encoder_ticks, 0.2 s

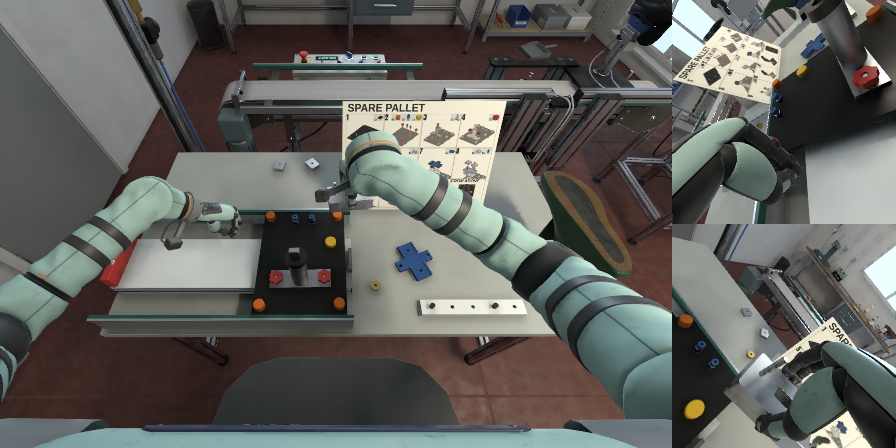R joints 45 21 -45 105 55 -112 89, 471 -24 247, 1 0 -100, 99 16 1, 38, tips 12 13 105, 17 64 105, 4 64 105. L joints 24 47 -30 88 94 -67 -24, 460 250 119, 0 0 -100, -50 86 0, 0, tips 13 -37 100, 19 -38 104, 6 -39 103. Torso joints 377. Base. Head 0 54. Camera 76 2 717, 57 0 -83, 0 -100 0
2563,2289,1532,3246,2679,777,3061,38,12,13,105,17,64,105,4,64,105,2319,2579,1705,3044,3117,1284,1773,0,13,-37,100,19,-38,104,6,-39,103,377,0,0,2048,2049,2666

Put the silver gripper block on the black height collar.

2630,2269,1447,3309,2789,613,3311,23,14,36,100,17,49,102,4,56,103,2318,2578,1705,3044,3116,1284,1772,0,14,-45,96,19,-35,103,4,-35,101,377,0,0,2048,2049,2666
